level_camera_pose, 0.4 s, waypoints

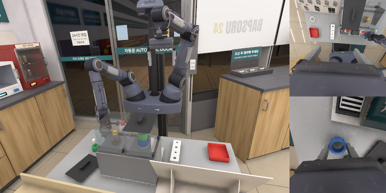R -308 698 944, 0 100 0, 0 0 -100, 57. L 77 150 821, 0 100 0, -96 0 26, 110. Base. Camera 1460, -3 37 93, 100 7 0
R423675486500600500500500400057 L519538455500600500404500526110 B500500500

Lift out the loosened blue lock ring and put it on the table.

R423678486499600499500499400069
